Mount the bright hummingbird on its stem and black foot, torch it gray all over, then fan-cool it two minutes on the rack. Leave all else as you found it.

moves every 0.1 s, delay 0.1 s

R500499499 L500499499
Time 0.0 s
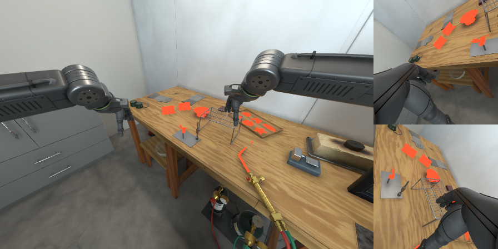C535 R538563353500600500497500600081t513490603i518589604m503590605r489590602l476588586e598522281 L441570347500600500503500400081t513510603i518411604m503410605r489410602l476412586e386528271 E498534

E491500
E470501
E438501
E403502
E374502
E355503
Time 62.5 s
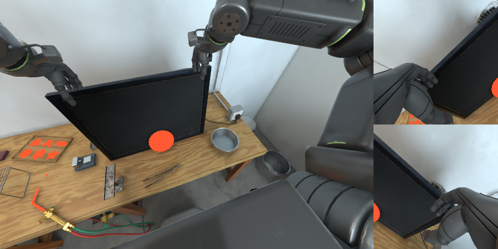C549 R523560351500600500481500598036t513515605i520564605m505564606r491534556l482533550e597526297 L430560333500600500519500402060t513497604i518424606m503425605r490424602l476423591e383519253 E489549

E554484
hold
hold
hold
hold
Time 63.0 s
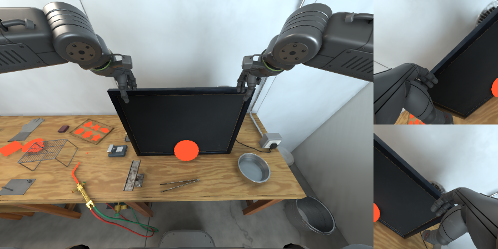C546 R545561343500600500499500600036t513515605i520564605m505564606r491534556l482533550e607527276 L450561343500600500500500400060t513497604i518424606m503425605r490424602l476423591e389520273 E500546

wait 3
Rt500496500i500505501m500502500r500500502
Rt500488501i499514502m500510501r500497512l501497507
Rt500480499i498518500m499518500r499513536l501502526
Rt500479498i498516498m499521499r498540544l497526539
Ri499512497m499516499r499552531l492551528
Ri499507498r499539510l493548510
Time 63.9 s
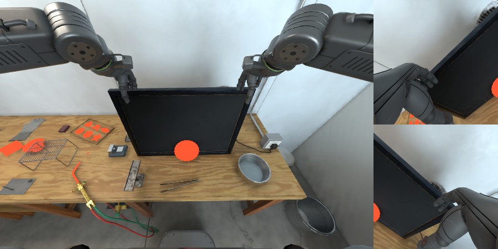C546 R545561343500600500499500600073t513496605i518582606m504581606r490545593l482536578e607527277 L450561343500600500500500400060t513497604i518424606m503425605r490424602l476423591e389520273 E500546

Rr500521499l499528497
Rr500511498l501510496
R500500501t500504501i500492501m500496499r500499499l502493503 L500500501t500498500i500502500m500502500r500502500l501502501
R498500507t500509501i500487501m500491499r500490499e494494504 L499501507t500494500
R497501517499500500500t500514501i500487501m500489500r500489500l500495502e488488507 L498502516499500500500t500499500i500499500m500501500r500501500l500501500
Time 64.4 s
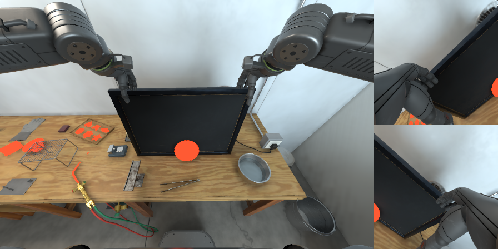C546 R545561343500600500499500600081t513490603i517586605m504588605r490588602l477582589e607527277 L450561343500600500500500400059t513497604i518425606m503425605r490424602l477423591e389520273 E500546

R495502529t500511500i500494500m499489500r500496500l500498501e480482512 L497503528498499500500t499500500i500501500r500501500
R494504539498499500500t500505500i500497500m499495500r500495500e475485519 L495504538t500501500
R492504546498499500500i500499500m499500500e472490525 L495505544498499500500l500501500
R492504548498499500500t500501500m500498500r500497500e470497529 L494506547498499500500l500500501
R492504548e469501531 L495506547498499500500
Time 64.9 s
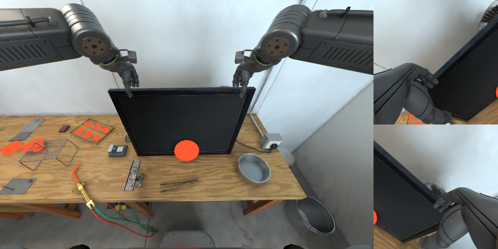C546 R543563354500600498499502600059t513504604i517574605m503576605r490575602l477576591e601522282 L448562354500600498501498400056t512495604i518427606m503426605r490426602l477425591e393520279 E500546

R492505548499499500500e467505532 L495506546
R492505548498499500500 L495505546499499500500
R492507546 L495508543499499500500
R493513539 L496515535499499500500
R494521529500500500500 L497524524
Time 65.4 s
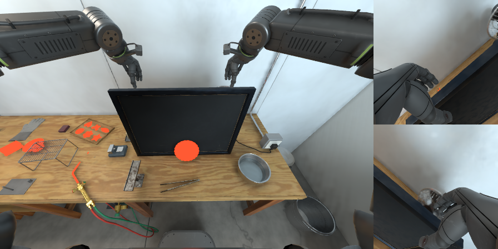C546 R540564373500600494498506600057t513505604i517574605m503574605r490574602l477576591e588523293 L446564371500600494502494400056t513495604i518427606m503426605r490426602l477424591e402522289 E500546

R497529516500500500500 L498530512
R498534505 L499533503e501513508
R500534499 L500532498e499511505
R500532496 L501530496e499510504
R501530497 L500528497e499510504
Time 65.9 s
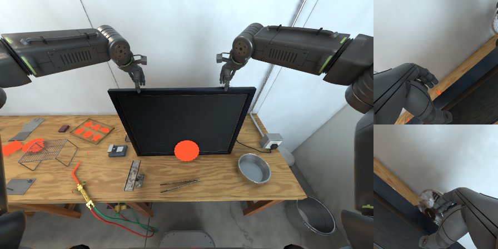C546 R538576380500600494497506600057t513505604i517574605m503574605r490574602l477576591e585530298 L446576377500600494503494400056t513495604i518427606m503426605r490426602l477424591e404528293 E500546

R500527497 L500526497
R500523498 L500523498
R500518497 L500517497
L500510497
hold
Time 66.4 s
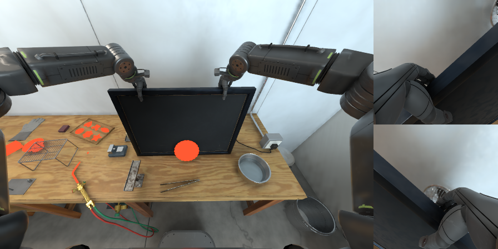C546 R538585380500600494497506600057t513505604i517574605m503574605r490574602l477576591e586533299 L446585377500600494503494400056t513495604i518427606m503426605r490426602l477424591e403530294 E500546

hold
hold
hold
Rt500501500i500499500m500499500r500499500l500499500 Lt500499500m500501500r500501500l500501500
Rt500505500i500495500m500495500r500495500l500495500 Lt500495500i500504500m500505500r500505500l500506500
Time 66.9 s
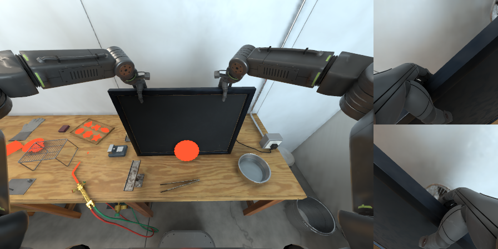C546 R538586379500600494497506600057t513505604i517574605m503574605r490574602l477576592e586533299 L446586377500600494503494400056t513495604i518427606m503426605r490426602l477425591e403531294 E500546

Rl500495500
Rt500505500i500495500m500495500r500495500l500495500 Lt500495500i500504500m500505500r500505500l500505500
Rt500505500i500495500m500495500r500495500l500495500 Lt500496500i500504500m500505500r500505500l500505500
Rt500505500i500495500m500495500r500495500l500495500 Lt500496500i500504500m500505500r500505500l500506500
Rt500504500i500495500m500495500r500495500l500495500 Lt500496500i500505500m500505500r500505500l500505500
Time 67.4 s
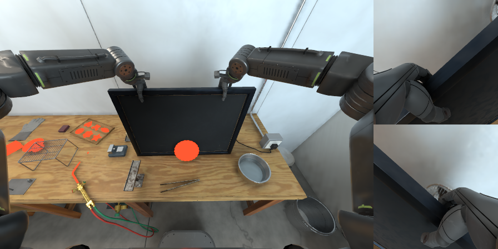C546 R538586379500600494497506600042t513512604i517566605m503566605r490567602l477567592e586533299 L446586377500600494503494400043t513488604i518432606m504433605r490433602l477433592e403531294 E500546

Rt500504500i500495500m500495500r500495500l500495500 Lt500496500i500505500m500505500r500505500l500505500
Rt500504500i500495500m500495500r500495500l500495500 Lt500496500i500506500m500505500r500505500l500505500
Rt500504500i500495500m500495500r500495500l500495500 Lt500496500i500506500m500505500r500505500l500505500
Rt500504500i500495500m500495500r500495500l500495500 Lt500496500i500506500m500505500r500505500l500505500
Rt500504500i500495500m500495500r500495500l500495500 Lt500496500i500506500m500505500r500505500l500505500
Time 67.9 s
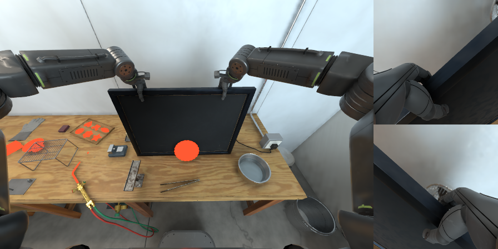C546 R538586379500600494497506600028t513518604i517558605m503559605r490559602l477559592e586533299 L446586377500600494503494400029t513482605i517441606m504441605r490441602l477442592e403531294 E500546

Rt500504500i500495500m500495500r500495500l500495500 Lt500496500i500506500m500505500r500505500l500505500
Rt500505500i500495500m500495500r500495500l500495500 Lt500495500i500506500m500505500r500505500l500505500
Rt500505500i500494500m500495500r500495500l500495500 Lt500495500i500507500m500505500r500505500l500505500
Rt500505500i500494500m500495500r500495500l500495500 Lt500495500i500507500m500505500r500505500l500505500
Rt499500500i500494500m500495500r500495500l500495500 Lt500497500i500507500m500505500r500505500l500505500
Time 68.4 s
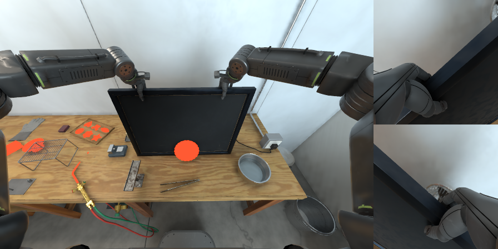C546 R538586379500600494497506600014t513524605i517550606m503551605r490551602l476552592e586533299 L446586377500600494503494400014t513476605i517451606m504449605r490449602l476449592e403531294 E500546

Rt500499500i500494500m500495500r500495500l501500500 Lt500501500i500506500m500505500r500505500l501500500
Ri500499500m500495500r500495500 Li500502499m500506500r500505500
Rt500505499i500497499m500499500r500494500l500498500 Lt500495499i500503498m500502499r500506500l501500500
Rt502522494i500490496m500497498r500495500l500499500 Lt502478494i499512496m500503498r500506500
Rt504535485i499483492m501494496r500495498l500498499 Lt504464485i498519492m500506496r500504498l500502499
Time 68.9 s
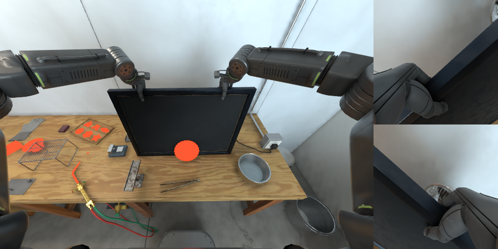C546 R538586379500600494497506600012t513521605i517546606m503546606r490545603l477550592e586533299 L446586377500600494503494400012t513479605i518455606m504455606r489456603l477450592e403531294 E500546

Rt505540479i498479489m501491494r501492496l500497499 Lt505458478i498524488m500509495r501508496l500502499
Rt504537480i498478488m501490494r502490495 Lt505462480r502510495
Rt504534482l501497499 Lt504465481i497525487m501510494r502509496
Rl501496499 Lt504466482r502510495
Rr501491495
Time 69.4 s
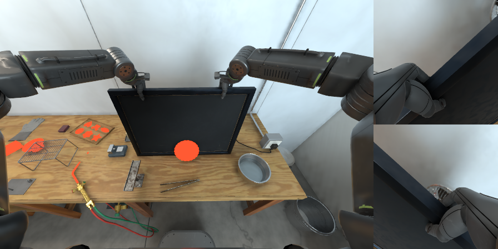C546 R538586379500600495497505600007t513527603i517545606m504546605r490546603l477549592e586533298 L446586377500600495502495400006t513473603i518455606m501454605r489455603l477451591e402531294 E500546

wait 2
L500498498498499500500
hold
R500497498 L500497498
R500495498 L500495498
R500493498 L500493498
R500491498 L500491498
R500489498 L500489497t504465483r503511495l499501500
R500488496 L500488496
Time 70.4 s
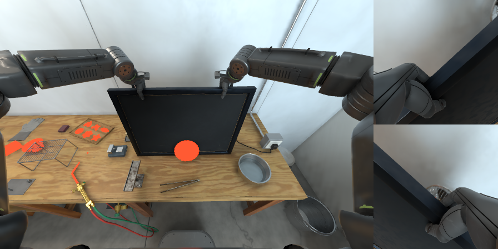C546 R538586379500600495496505600007t513527603i517545606m504546605r489546603l477549592e587533297 L446586376500600495502495400006t513473603i518455606m501455605r488455603l477451591e402531292 E500546

R500488495t503534483m500490495l502496499 L500488495
Ll500502500
R500489496 L501489496
R500491497497501499500 L501491497498499500500t503466483r501510494l501503499
hold
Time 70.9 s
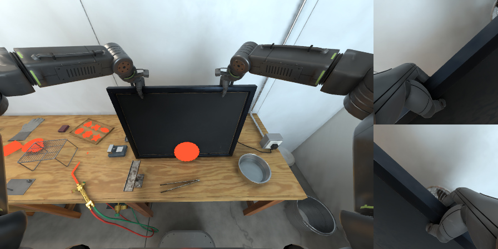C546 R538584379500600495497505600006t513527603i517545606m502546605r489546603l477550592e587532297 L446584376500600494502494400006t513473603i518455606m501455605r490455603l476451592e402530292 E500546

hold
Rt504533484m502491495r502490495
hold
hold
hold
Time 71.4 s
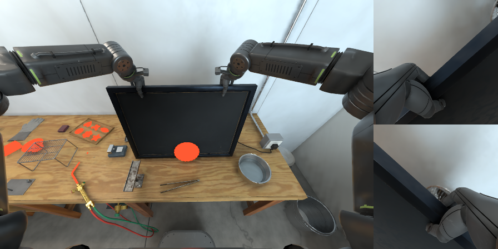C546 R538583379500600493497507600006t513527603i517545606m504546605r491546603l477550592e586532297 L446583376501600493503493400006t512473603i518455606m501455605r488455603l477452592e402530292 E500546

R500495497500501500500
L500495497501499501500
R500495498501501500500 L500495498
R500495498501501499500 L500495498502500501500
R500495498502501499500 L500494498502500500500
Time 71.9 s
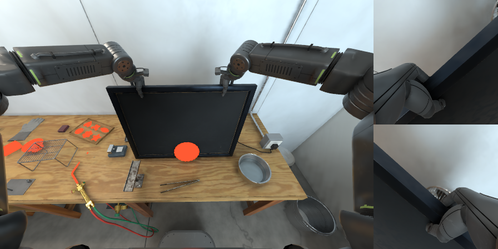C546 R538583379500600495497505600006t513527603i517545606m505546605r491546603l477550592e586532297 L446583376500600495503495400005t512473603i518455606m501455605r488455603l477451592e402530292 E500546

R501495498502501499500t504532485r500491495 L500495498503500500500t503467485i498525487m503510495r503511494
R501495498502501500500 L500495498503499500500
R501495498502501500500 L501495499503499501500
R500495499502501500500 L501494499503499501500t503467484m500508496r501509495
R500495499502501500500
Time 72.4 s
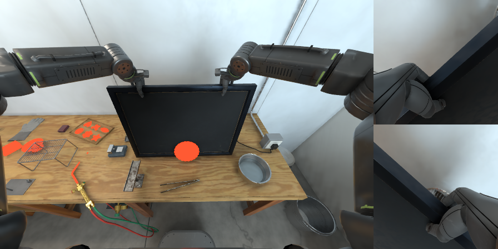C546 R538583380500600499497501600005t513527603i517545605m505546605r489546602l477550592e587532296 L446583378500600499503499400005t512473603i517455606m504455605r490455602l477451592e402530292 E500546

R500495498502501499500 L500494498502500500500
hold
hold
hold
hold
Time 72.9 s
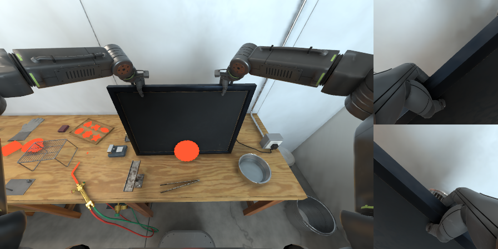C546 R538583380500600501497499600005t513528603i517545605m505546605r489546602l477550592e587532296 L446583378500600501502501400005t512473603i517455606m503455605r490455602l477451592e401530291 E500546

Rt504531486r502490495l503494498
hold
R501494495 L501494495
R501493494r500491495l502495498 L501493494
hold
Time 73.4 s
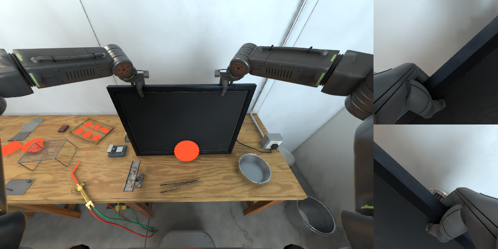C546 R538583380500600501497499600005t513527603i517545605m505546605r490546602l478550592e587532296 L446583378500600501502501400005t512473603i517455606m503455605r490455602l477451592e401530291 E500546

L501493494
hold
Lt503467485l502504499
hold
Rr502490495l501496499
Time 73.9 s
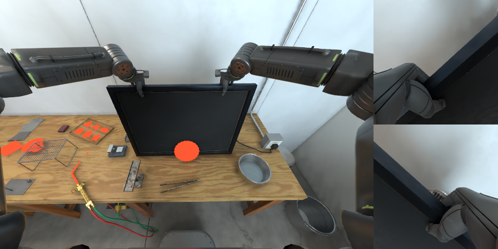C546 R538583380500600501497499600005t513527603i517545605m505546605r489546602l477550592e588532296 L446583377500600501502501400005t512473603i517455606m503455605r490455602l477452592e401530291 E500546

hold
R500495496500501500500 L500495496501499501500
R500495496501501500500
R500495495502501500500 L501494496502499501500
R501495495502501500500 L501494496503500500500
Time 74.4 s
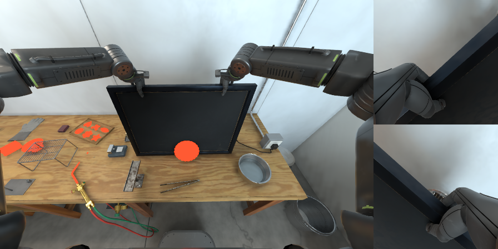C546 R538583380500600502497498600005t513528603i517545605m505546605r490546602l477550592e588532296 L446583377500600502503502400005t512473603i517456606m503455605r490456602l477452592e401530291 E500546

R501495495503501499500t504530486l502495498 L501494496503500500500
R500495496503501499500 L500495495503500500500
R500496496 L500496495e502499501
R500497496 L500498496502499500500e503499502
R500499496 L500499496t504468486e504500503
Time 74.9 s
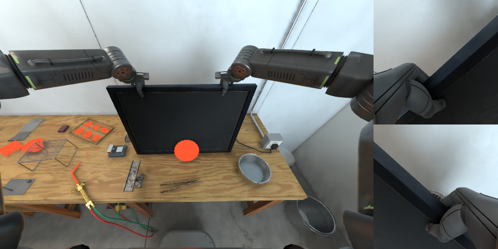C546 R538583380500600506497494600005t513528603i517545605m505546605r490545602l477550592e589532295 L446583377500600505502505400005t512473603i517456606m503455605r490456602l477452592e400530290 E500546

R500500496 L500500496e504501504
R501500496 L501500496e504502504
R500499496 L501499496e504502504
R500498496499501500500 L501498496499500501500e505502505
R500497496497501500500 L500497496498500501500e506501505
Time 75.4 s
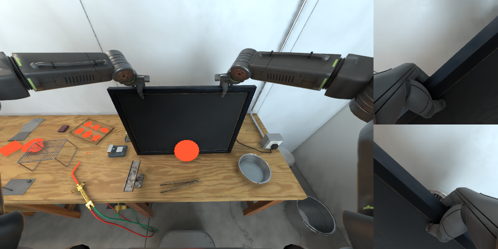C546 R538585380500600506497494600005t513528603i517545605m505545605r490545602l478550592e589533295 L446585377500600506503506400005t512473603i517456606m503456605r490456602l477452592e400530290 E500546

R500497497 L500496496497500500500e507501506
R500497497496501499500 L500496497496499500500e507501506
R500497497496501499500 L500496497496499500500e507501506
R500496496496501499500 L501495497496499500500e507502506
R500496497496501499500 L501496496e507501505
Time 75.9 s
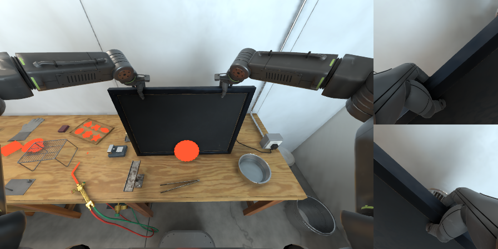C546 R538586380500600502497498600005t513527603i517545605m505546605r490545602l478550592e588533296 L446586378500600502503502400005t512474603i517456606m503456605r490456602l477452592e401531291 E500546

Le506501505
R500496497t504530487i498478488r501490494l501496499
hold
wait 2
R500497496 L500497497
R500499496 L500498496
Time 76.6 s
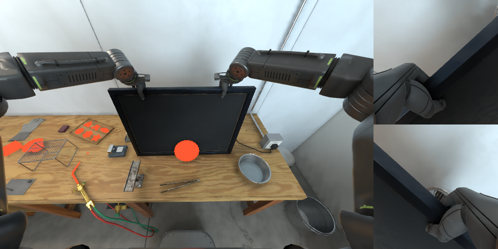C546 R538586380500600500497500600006t513527603i518545605m505545605r489545602l477550592e588533297 L446586378500600501503501400006t512474603i517456606m503455605r490456602l477452592e401531292 E500546

R500500495 L500499496
L501500496
R501500497 L501500497
R501500498
L501499498t505467485l502504498
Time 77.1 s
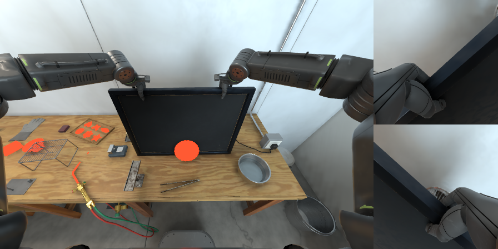C546 R538587380500600501497499600006t513527603i518545605m505545604r489545601l477550592e588534298 L446587378500600501503501400006t512474603i517456606m503456605r490456602l477452592e401531293 E500546

hold
hold
R501496499 L501496499500499500500
Ll502502499
hold
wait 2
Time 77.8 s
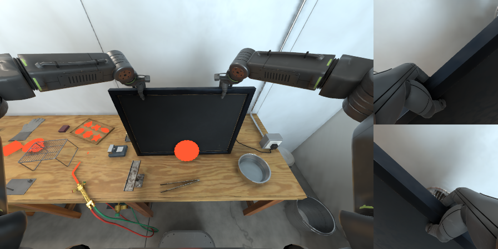C546 R538586380500600500497500600006t513527603i518545605m505545604r489545601l477550592e588534298 L446586378501600502503502400005t512474603i517456606m503456605r490456602l478452591e401531293 E500546

hold
R501495497 L501495497l500502499
hold
hold
L500495497500500500500
hold
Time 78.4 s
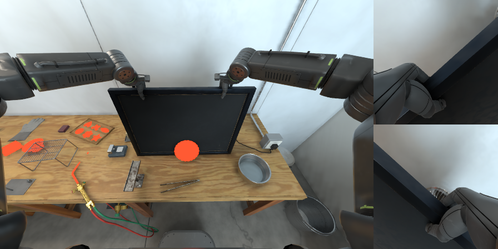C546 R538586380500600500497500600006t513527603i518545605m505545604r489545601l477550592e588534297 L446586377500600502503502400005t513474603i517456606m503456605r490456602l477451591e401531292 E500546

hold
L501495496
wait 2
R501498496500500500500t503524491i498482491m499493497r501493496l500497499 L501498497t503474490i499519491m501506497r500506497
Rt501509498i499494498m500498499r501497499l500499500 Lt501491498i500507498m500502499r500502499l500501500
Rt500499500i500501500m501500500r500501500l500501500 Lt500501500i500499500m500499500r500499500l500499500
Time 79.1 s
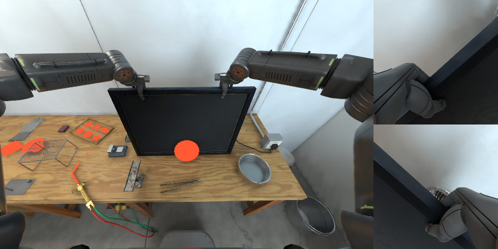C546 R538586380500600501497499600006t513526603i518545605m504546605r489545601l477550592e588533297 L446586377501600503502503400006t513474603i517456606m503456605r490456602l477452591e400531291 E500546

R501498498t500499500i501501500m501501500r500501500l500501500 Lt500501500i500499500m500499500l500498500
Rt500500499i500502500m500502500r500502500l500502500 L501498498t500500499i499499500m500498500r500498500l500498500
Rt500500499m500503499r500502500l500503500 Lt500500499i500498500m500498500r500498500l500498500
Rt500496500i500507500m500507500r500507500l500507500 Lt501504500i500493500m500493500r501493500l500495500
Rt499489500i500515499m500513500r500513500l500509500 Lt501511501i500483499m500487500r500488500l499489500
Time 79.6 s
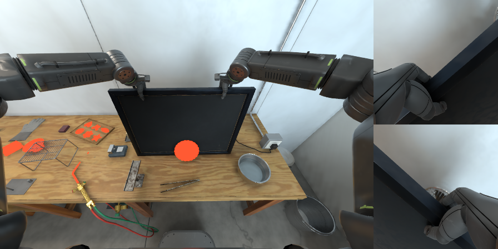C546 R538586380500600501497499600014t514522604i518548606m505549604r489548602l477553592e588534298 L446586378501600502503502400013t512478603i517453606m503453605r490453602l477448591e401531293 E500546

Rt499481501i500518500m499517501r500518500l500513500 Lt500517501i500482499m500483500r500484500l499487500
Rt499482501i500520500m499518501r500519500l499518500 Lt500518500i500481499m500482500r499482500l499482501
Rt500488500i500515500m499515500r500516500l500515499 Lt500514500i500485499m500483500r500487501l500484500
Rt500496500 Lt500506500r500488500
R500499498t500501500 Lt500501500
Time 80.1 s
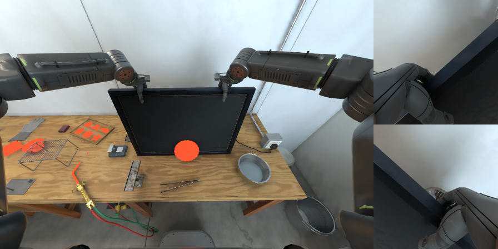C546 R539586380500600500497500600060t512501604i518574606m504574605r489575602l477576591e588534298 L446586378501600502503502400062t513500604i517425605m503426605r490428603l476424591e401531293 E500546

Rl500501500 Lt500497500
hold
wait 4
R500499499 L500499500499500500500
R500500500 L500500501498500501500
hold
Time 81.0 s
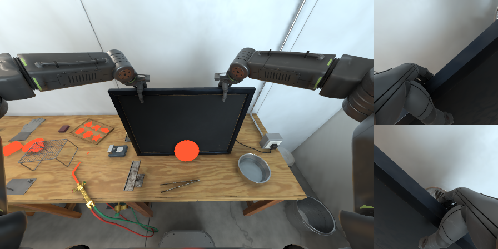C546 R538586380500600500497500600060t512503605i518575605m504575605r489576602l477577591e588534298 L446586378500600501503501400060t513497604i517424605m503424605r490424602l477424591e401531293 E500546

R500500500
hold
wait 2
R499496498 L500496498
R499492498 L500493498
R499483499 L500483498
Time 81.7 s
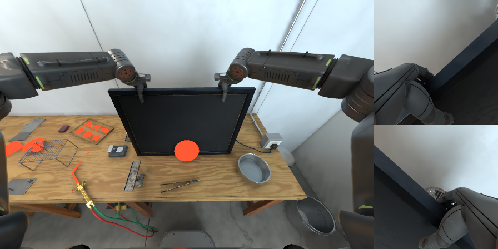C546 R538586381500600500497500600060t512503605i518575605m504575605r489576602l477577591e587534298 L446586378500600500503500400060t513497604i517424605m503424605r490424602l477424591e402531294 E500546

R499475498499500501500 L500475498
R500468497 L499468497
R501467493 L499467493
R504471480502500500500 L496472479502500499500e489488485
R508479465505500500500e525487477 L494480463505500499500e477489474
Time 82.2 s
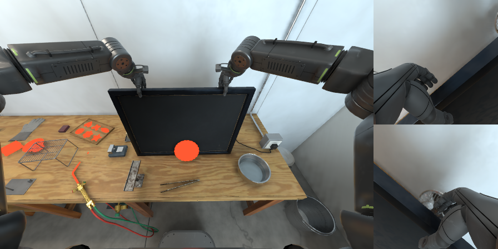C546 R538578380500600499497501600060t512503605i518575605m504575605r489576602l477577591e587531297 L445578378500600500503500400060t513497604i517424605m503424605r490424602l477424591e402529292 E500546

R513487448508500500500e538490466 L491487447507500500500
R515492437509500500500e545495459 L490491436509500500500
R517495431509499500500e546501456 L489495430509499500500
R517497431509499501500e544507455 L489497430509499500500
R514498440508499501500 L490499439508499500500
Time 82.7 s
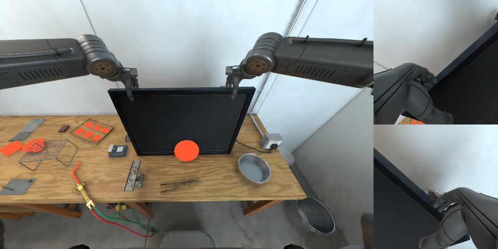C546 R542572364500600509497491600060t512503605i518575605m504575605r489576602l477577591e601528285 L442572361500600509503509400060t513497604i517424605m503424605r490424602l477424591e389526279 E500546

R511499452506499501500 L492499451506500500500
R507500469 L495499469
hold
L499500493
R501500497
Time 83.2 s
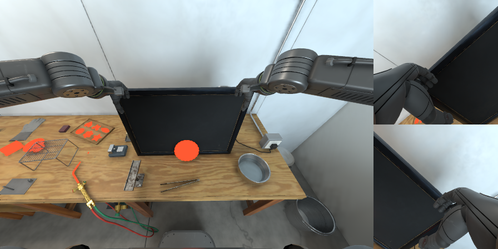C546 R547572347499599517496483598060t512503605i518575605m504575605r489576602l477577591e611531274 L440572344500598518504518402060t513497604i517424605m503424605r490424602l477424591e380530268 E500546

hold
hold
hold
hold
B500496500
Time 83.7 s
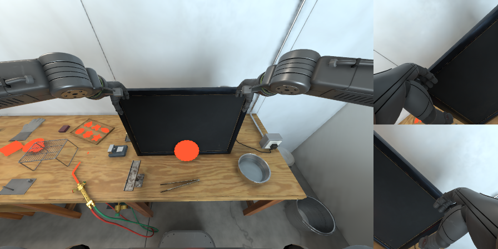C546 R547572346499599517496483598060t512503605i518575605m504575605r489576602l477577591e612531273 L439572343500599517504517402060t513497604i517424605m503424605r490424602l477424591e379531267 E500546

B500486500
B500472500
B500459500
B500450500
B500446500
